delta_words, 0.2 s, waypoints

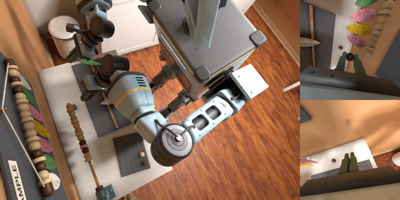R -208 725 450, -65 71 -28, -36 4 93, 5. L -116 714 276, -50 83 -25, -75 -56 -35, 23. Base. Camera 919, 17 92 36, 98 -19 0

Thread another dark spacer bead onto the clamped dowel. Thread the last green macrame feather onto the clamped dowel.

R left 16 up 15 away 4 tipnear 1 ccw 4 tipleft 5 close 5 L left 44 up 10 near 2 tipnear 2 tipleft 4 close 23 B500500500
